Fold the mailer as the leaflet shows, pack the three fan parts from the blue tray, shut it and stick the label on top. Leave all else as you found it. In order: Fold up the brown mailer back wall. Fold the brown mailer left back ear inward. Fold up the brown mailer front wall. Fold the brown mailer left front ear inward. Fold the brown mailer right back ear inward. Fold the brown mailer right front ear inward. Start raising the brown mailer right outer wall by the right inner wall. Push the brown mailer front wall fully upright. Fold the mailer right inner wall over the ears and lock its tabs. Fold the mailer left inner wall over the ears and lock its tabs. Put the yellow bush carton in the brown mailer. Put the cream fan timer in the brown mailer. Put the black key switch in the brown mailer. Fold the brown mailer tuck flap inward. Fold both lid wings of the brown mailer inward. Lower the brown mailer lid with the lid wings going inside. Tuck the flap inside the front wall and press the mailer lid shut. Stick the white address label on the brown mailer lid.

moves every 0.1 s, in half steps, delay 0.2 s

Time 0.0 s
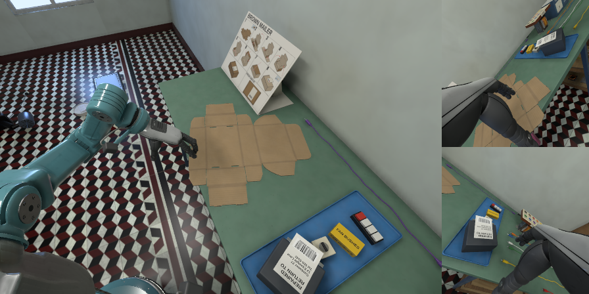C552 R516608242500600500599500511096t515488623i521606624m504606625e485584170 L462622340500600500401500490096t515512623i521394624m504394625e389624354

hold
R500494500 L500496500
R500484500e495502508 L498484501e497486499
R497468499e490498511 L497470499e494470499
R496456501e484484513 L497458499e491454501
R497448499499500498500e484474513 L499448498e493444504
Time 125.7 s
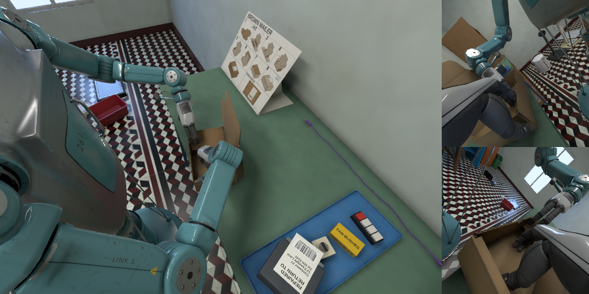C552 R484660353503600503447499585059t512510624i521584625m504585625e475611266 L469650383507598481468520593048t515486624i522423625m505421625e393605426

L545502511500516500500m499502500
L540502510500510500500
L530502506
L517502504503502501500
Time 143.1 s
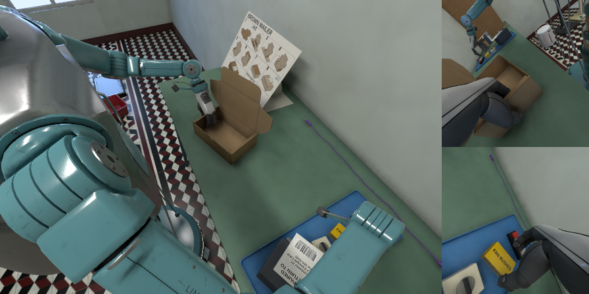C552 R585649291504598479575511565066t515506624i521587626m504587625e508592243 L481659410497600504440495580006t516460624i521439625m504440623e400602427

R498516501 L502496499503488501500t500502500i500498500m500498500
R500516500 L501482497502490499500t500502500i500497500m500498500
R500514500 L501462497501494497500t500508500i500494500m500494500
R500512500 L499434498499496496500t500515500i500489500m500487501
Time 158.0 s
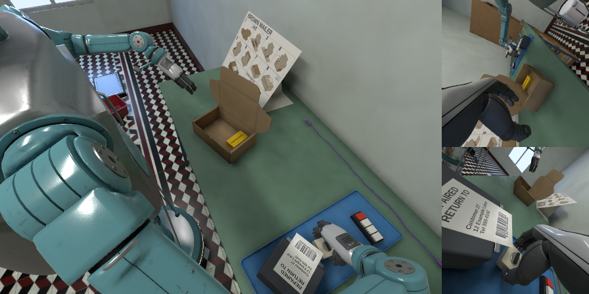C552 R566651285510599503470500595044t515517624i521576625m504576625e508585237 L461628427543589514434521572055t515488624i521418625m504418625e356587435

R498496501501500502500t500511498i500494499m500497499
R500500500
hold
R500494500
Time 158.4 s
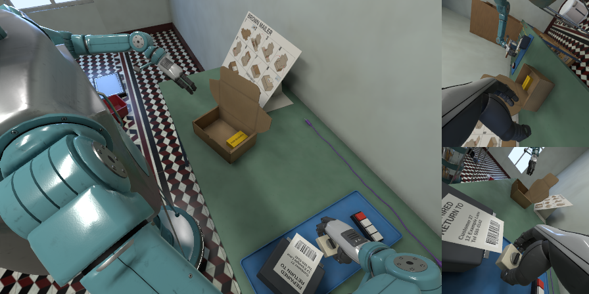C552 R566647285510599503470500595044t515517624i522576625m504576625e509583236 L462628427543589514434521572055t515488624i521418625m504418625e356587435

R500472500
R498448501
R491430508
R480426520501496502500
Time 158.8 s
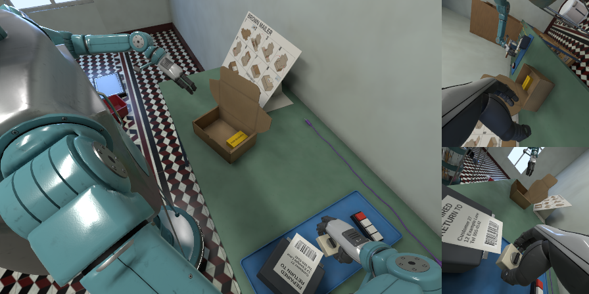C552 R567643285510599503470500595044t515517624i522576625m504576625e509580234 L462628427543589514434521572055t515488624i521418625m504418625e356587435

R462448544506492501500
R442480564508490502500
R429500577508488502500
R424506581508486502500e493510497
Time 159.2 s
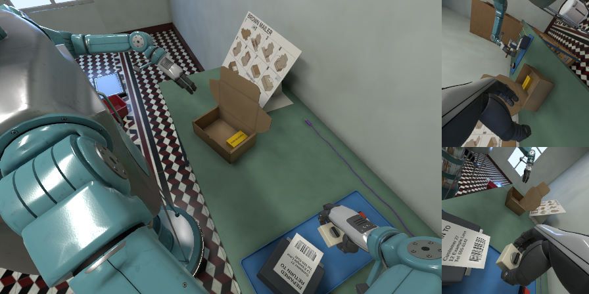C552 R559631293509599507466497594044t515517624i522576625m504576625e508576230 L461628427543589514434520572055t515488624i521418625m504418625e356587435

R423506583511486502500
R423508583511488502500
R423508583511488502500
R425506582511486502500
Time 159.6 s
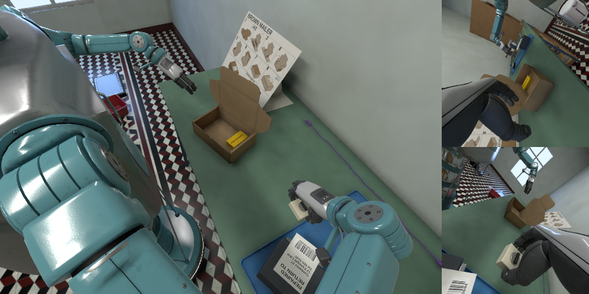C552 R545632309508599513458492590044t515517624i522576625m504576625e507579231 L461628427543589514434520572055t515488624i521418625m504418625e356587435

R429506585508486502500
R435508587508486502500
R446508593508486502500
R459510598507486500500
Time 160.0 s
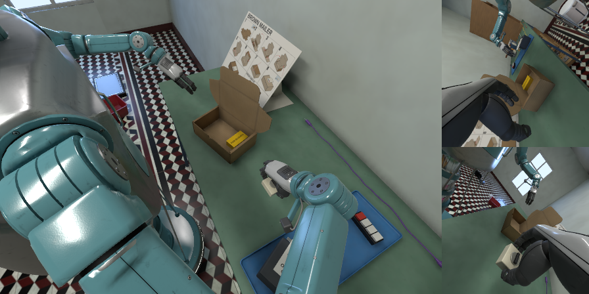C552 R528634329505598520449485585044t515517624i522576625m504576625e507589238 L461628427543589514434520572055t515488624i521418625m504418625e356587435

R475510605506486498500
R482512607504486499500
R478510605502488499500
R466510601501490497500
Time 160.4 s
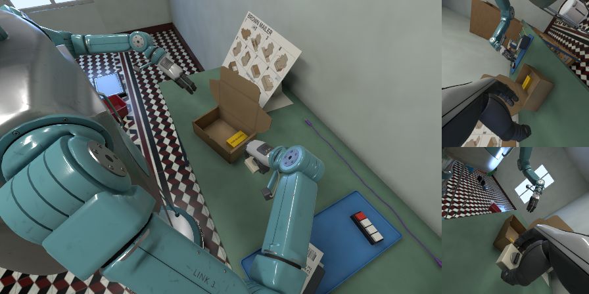C552 R521636347503597524442482579044t515517624i522576625m504576625e510599256 L461628427542589514434520572055t515488624i521418625m504418625e356587435

R451508597501492497500
R437506591499494496500
R428504587499496496500
R425506582497496495500
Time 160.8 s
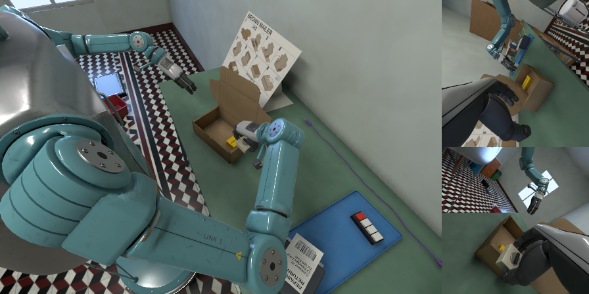C552 R511638371503597524435483574044t515517624i522576625m504576625e510604275 L461628427542589514434520572055t515488624i521418625m504418625e356587435

R430518572492496495500
R438532559485498495500
R454554539480498494500
R466568522478498495500
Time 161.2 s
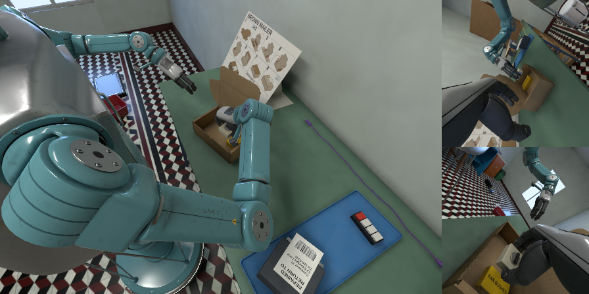C552 R498641384505598520433488573044t515517624i522576625m504576625e506607291 L461628427543589514434520572055t515488624i521418625m504418625e356587435

R481568508483500496500
R492560503
R499546498
R500530500
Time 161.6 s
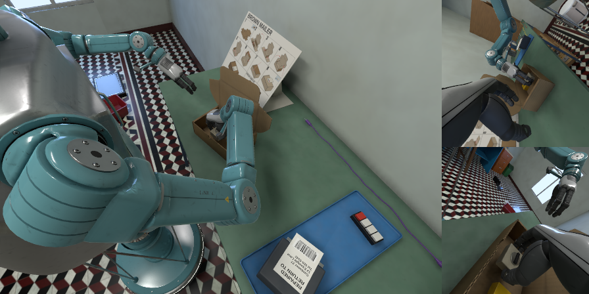C552 R492655388508599507433500574044t515517624i522576625m504576625e502608298 L461628427543589514434520572055t515488624i521418625m504418625e356587435

R500514500
hold
hold
Rt500508499i499496499
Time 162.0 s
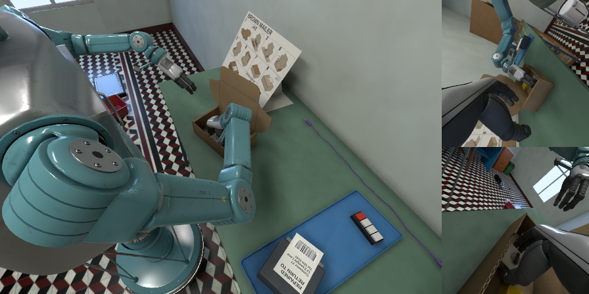C552 R492659388508599507433500574043t515517624i522576625m504576625e501609298 L461628427543589514434521572055t515488624i521418625m504418625e356587435

R500500500t500503500i500498500m500499500
Rt500499500i500501500m500501500
Rt500499500
Rt500498500i500502500m500502500
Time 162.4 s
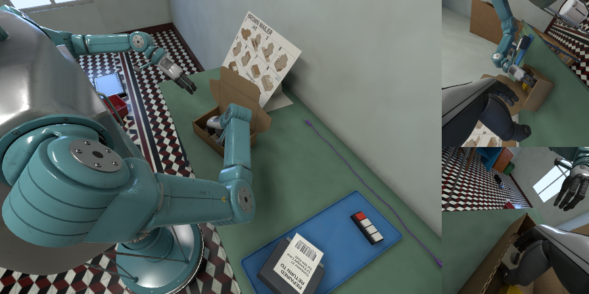C552 R492659388508599507433500574047t515515624i521578625m504578625e501609298 L461628427543589514434521572055t515488624i521418625m504418625e356587435

Rt500498500i500502500m500503500
Rt500497500i500503500m500503500
hold
Ri500502500m500502500
hold
R500496500
R499478498
R501456497
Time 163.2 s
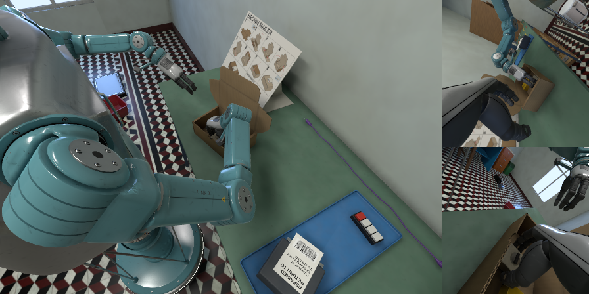C552 R492659388508599507433500574053t515513624i521581625m504581625e501609298 L461628427543589514434521572055t515488624i521418625m504418625e356587435

R508434495508500502500
R518422488517500504500
R536426474522504505500
R550440460522510505500
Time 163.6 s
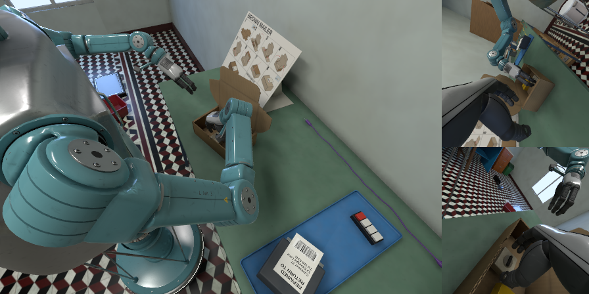C552 R494647387507599513433495574054t515513624i521581625m504581625e504607295 L461628427543589514434521572055t515488624i521418625m504418625e356587435

R563464442517518504500
R570484428511524502500
R574494419508528502500
R574496419506528501500
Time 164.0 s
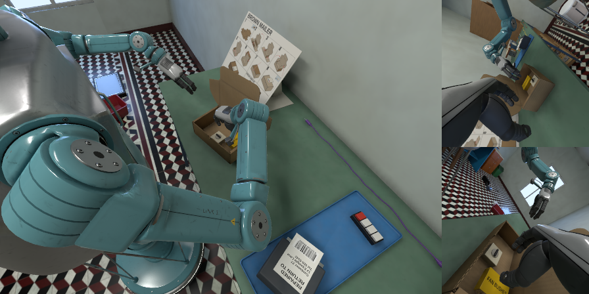C552 R504638378507597524440485578054t515513624i521581625m504581625e508606278 L461628427543589514434521572055t515488624i521418625m504418625e356587435

R572498427504530502500
R571500440503532501500
R569500453503534501500
R568500465502536499500
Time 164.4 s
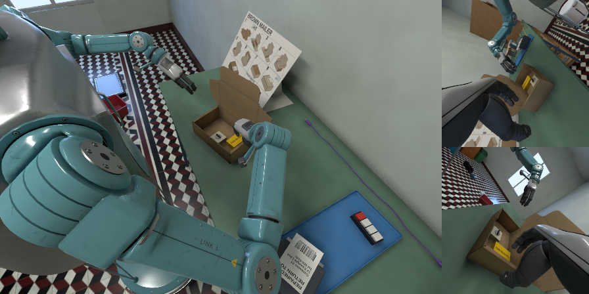C552 R520637363510596526458481589054t515513624i521581625m504581625e507603261 L461628427543589514434521572055t515488624i521418625m504418625e356587435

R567502471502538499500
R568502472499538498500
R567502468499538498500
R568502465500538500500
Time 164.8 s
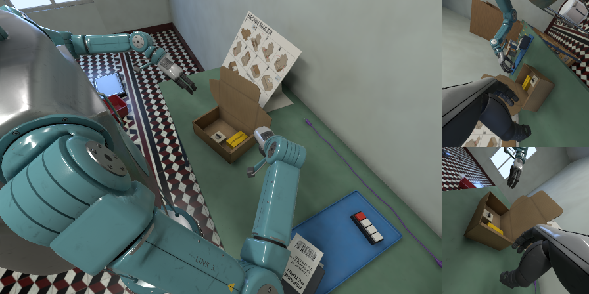C552 R536637354518596523486479597054t515513624i521581625m504581625e506602255 L461628427543589514434521572055t515488624i521418625m504418625e356587435

R566502459500540500500
R568500454498540501500
R566500447498538501500
R566500443498538501500
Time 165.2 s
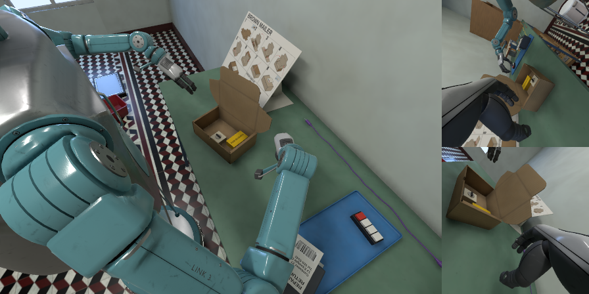C552 R548638347523596518510480597054t515513624i521581625m504581625e505601251 L461628427543589514434521572055t515488624i521418625m504418625e356587435

R564500441498538501500
R567500442498540501500
R567500442498540501500
R567502442497538502500
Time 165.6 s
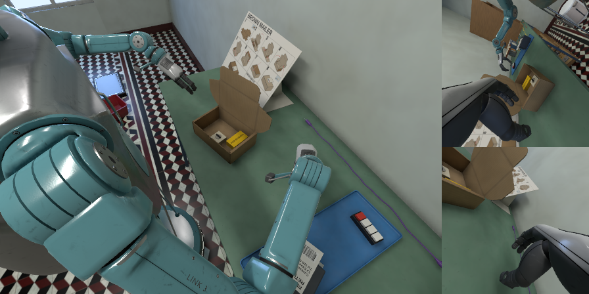C552 R562638335525596510536481591054t515513624i521581625m504581625e504601248 L461628427543589514434521572055t515488624i521418625m504418625e356587435

R567500442496538501500e498506508
R567498442497538499500
R566500443498538501500
R567500442498540501500
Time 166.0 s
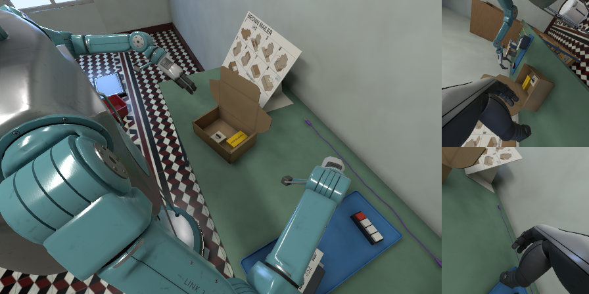C552 R577638323526597501560483578054t515513624i521581625m504581625e503601249 L461628427543589514434521572055t515488624i521418625m504418625e356587435

R567502442498540501500
R567504442498538501500
R564520444498536504500
R560538449496536505500
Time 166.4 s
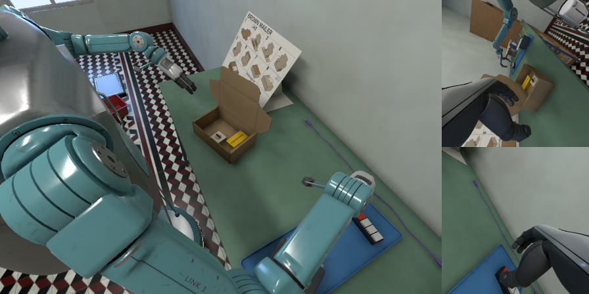C552 R591638310524597494580484558054t515513624i521581625m504581625e506601253 L461628427543589514434521572055t515488624i521418625m504418625e356587435

R549548458496530505500
R535546470496522505500
R518530484498512504500
hold
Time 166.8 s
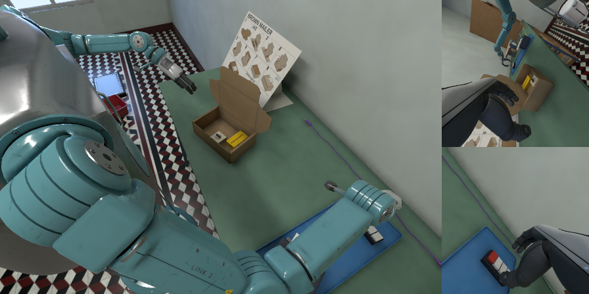C552 R602646300517598487592489538054t515513624i521581625m504581625e509601261 L462628427543589514434520572055t515488624i521418625m504418625e356587435

hold
hold
R502514499500502500500t500501500m500499500
R503528498
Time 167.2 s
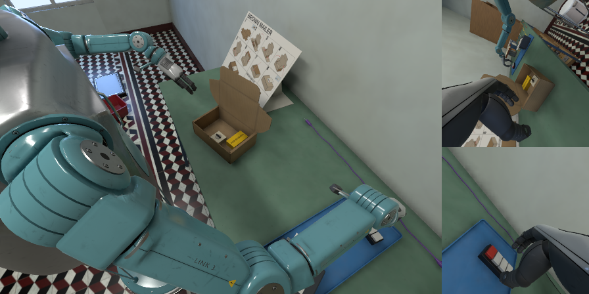C552 R603648299516598486593490535054t515513624i521581625m504581625e510601262 L461628427543589514434521572055t515488624i521418625m504418625e356587435

R502538499
R502538499499502498500
R500536500
R501530502
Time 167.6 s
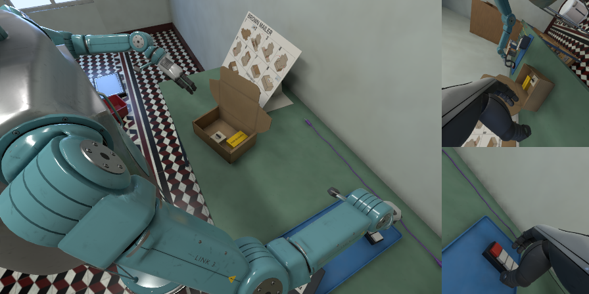C552 R604655298516598485594490534052t515513624i521581625m504581625e509602264 L461628427543589514434521572055t515488624i521418625m504418625e356587435

R500518500
hold
hold
hold
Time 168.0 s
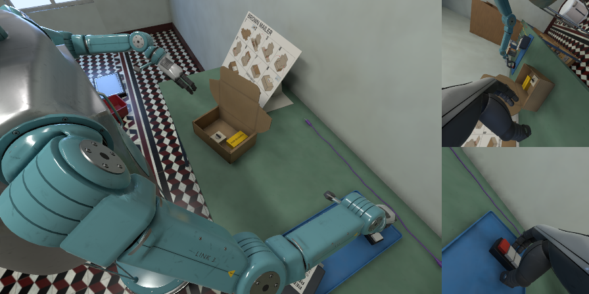C552 R604659298516598485594490533052t515514624i521581625m504581625e509603266 L461628427543589514434521572055t515488624i521418625m504418625e356587435

Rt500502500i500497500m500497500
Rt500508500i500492500m500492500
Rt501512500i500488500m500488500
Rt501511500i500488500m500488500
Rt500510500i500490500m500493500
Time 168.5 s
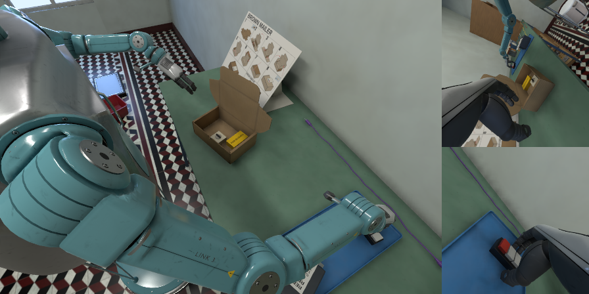C552 R604659298516598485594490533034t515522624i521571625m504571625e509603266 L461628427543589514434521572055t515488624i521418625m504418625e356587435

Rt500498500i499500500m501500500
Rt500503499i499499499m501499499
Rt501507498i499496499m500498499
R500498500t501511498i500494499m500497499
R500476500t501509498m500497499
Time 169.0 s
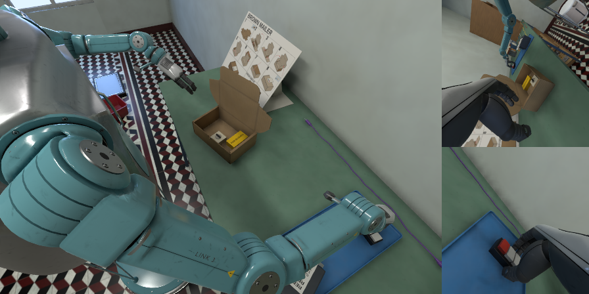C552 R604659298516598485594490533032t515523624i521569625m504569625e509603266 L461628427543589514434521572055t515488624i521418625m504418625e356587435

R500452500t500510498i500493498m500495499
R500440500
R500444500
R500464500
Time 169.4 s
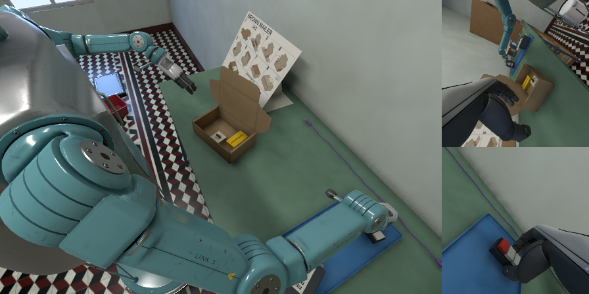C552 R604653299516598485594490533030t515524624i521568625m504569625e509602263 L461628427543589514434521572055t515488624i521418625m504418625e356587435

hold
R500498500
hold
hold
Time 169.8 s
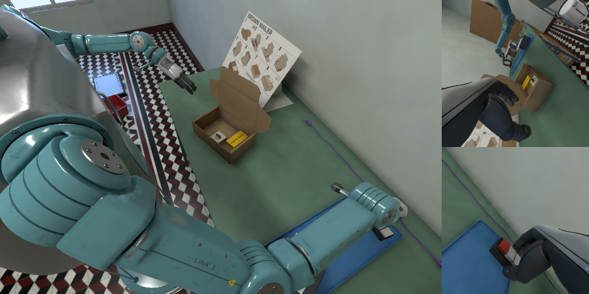C552 R604647298516598485594490533030t515524624i521568625m504568625e510601262 L461628427543589514434521572055t515488624i521418625m504418625e356587435

R487480513501490497500
R470462527501480494500
R451456542503470493500
R438462552504464495500
R429478560502462496500
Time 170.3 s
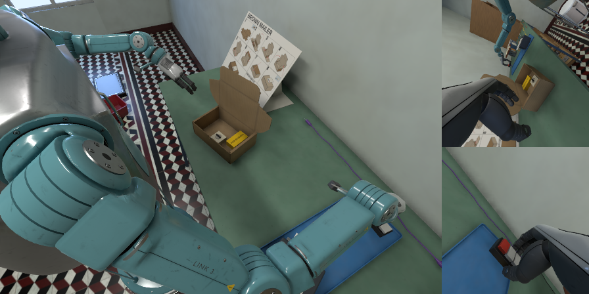C552 R600642302520597487590487542030t515524624i521568625m504568625e508602257 L462628427543589514434521572055t515488624i521418625m504418625e356587435

R426492562502460496500
R425500565503460498500
R425500565502460499500
R425500565502460499500
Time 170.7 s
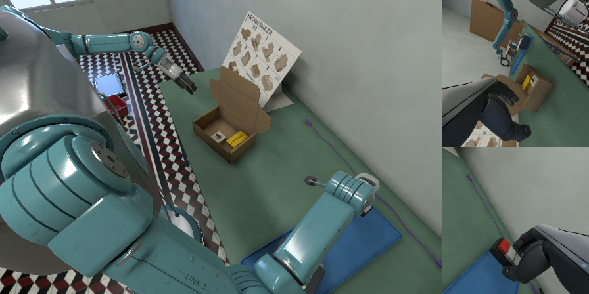C552 R585638315526596495574483565030t515524624i521568625m504568625e503603251 L461628427543589514434521572055t515488624i521418625m504418625e356587435

R427500564502460499500
R427500564503460501500
R425500565503460501500
R425500565503460498500
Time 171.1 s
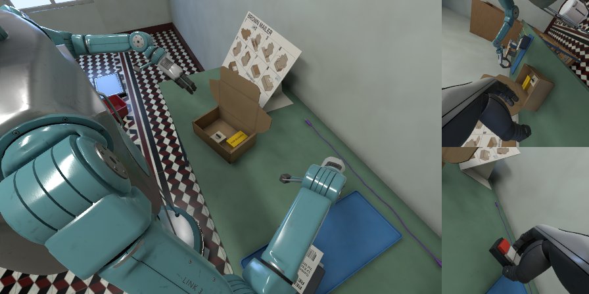C552 R570638329527596504553482583030t515524624i521568625m504568625e502603249 L461628427543589514434521572055t515488624i521418625m504418625e356587435

R427500564503460498500
R428500561502460499500
R428498559502460499500
R430498553502460499500
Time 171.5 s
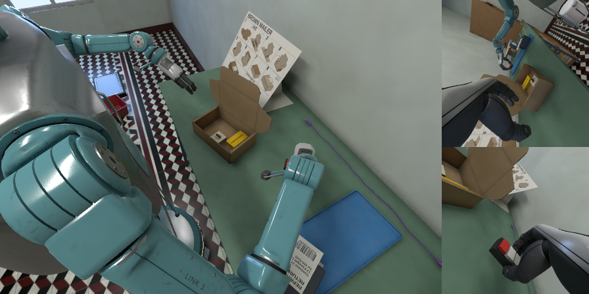C552 R554638342526596513527480594030t515524624i521568625m504568625e503603251 L461628427543589514434521572055t515488624i521418625m504418625e356587435

R430498546503460501500
R429500537501460502500
R430498531498460501500
R432498528498460501500
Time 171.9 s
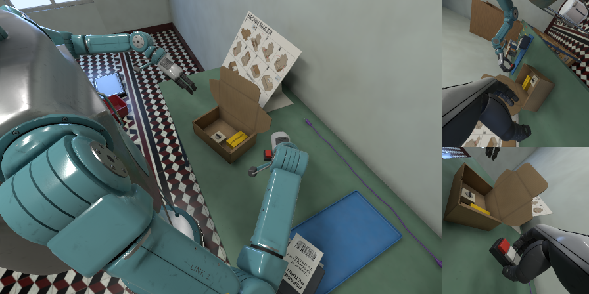C552 R539637353522595521499479598030t515524624i521568625m504568625e505603254 L461628427543589514434520572055t515488624i521418625m504418625e356587435

R432498528499460503500
R430500536498462501500
R429500549498466501500
R428502566497468499500
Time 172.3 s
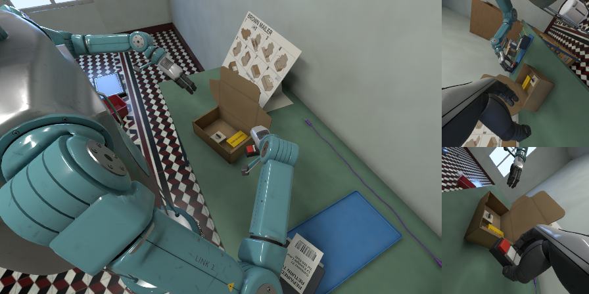C552 R522637360514596525468480593030t515524624i521568625m504568625e507603259 L461628427543589514434520572055t515488624i521418625m504418625e356587435

R426502577496472501500
R425502582496474501500
R424502585496474501500
R425504587496474498500
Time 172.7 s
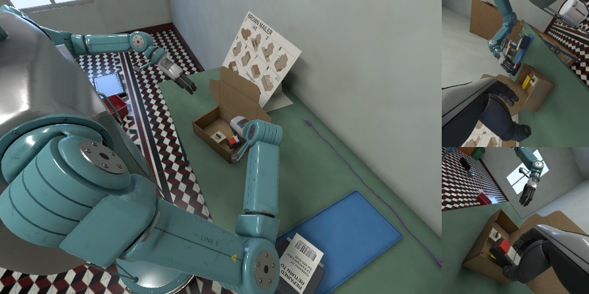C552 R509638373509596525451482586030t515524624i521568625m504568625e507606275 L461628427542589514434520572055t515488624i521418625m504418625e356587435

R429506585496474498500
R446520578496480498500
R469536570496488498500
R493554559496494498500
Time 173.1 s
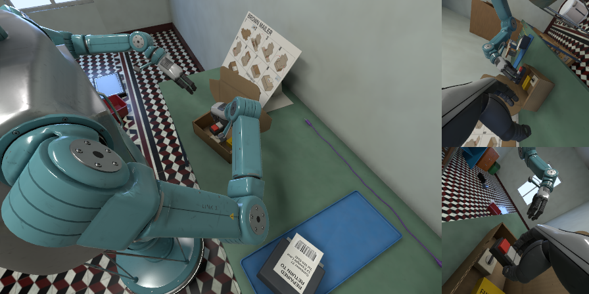C552 R493640393506597523435486575030t515524624i521568625m504568625e505607295 L461628427543589514434520572055t515488624i521418625m504418625e356587435

R504562547496498498500
R507562526
R504558509
R500546500
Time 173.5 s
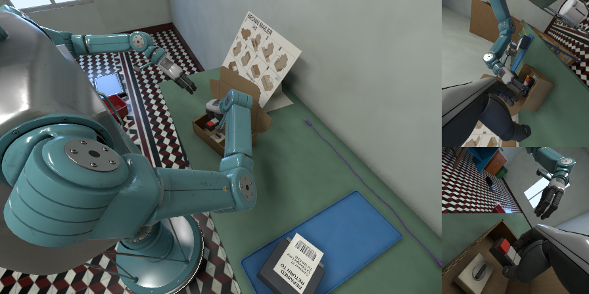C552 R492652403506598520433489573030t515524624i521568625m504568625e500606307 L461628427543589514434520572055t515488624i521418625m504418625e356587435

R500532500
R500516500
hold
R499500498499500498500
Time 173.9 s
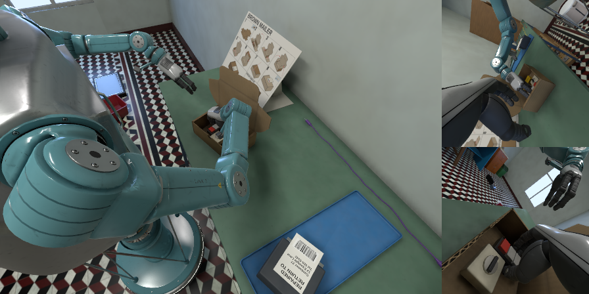C552 R492659403507598521433489573030t515524624i521568625m504568625e498608307 L461628427543589514434520572055t515488624i521418625m504418625e356587435

hold
R500500500
Rt500505499i500497499m500498499
Rt501500500i500499500m500499500
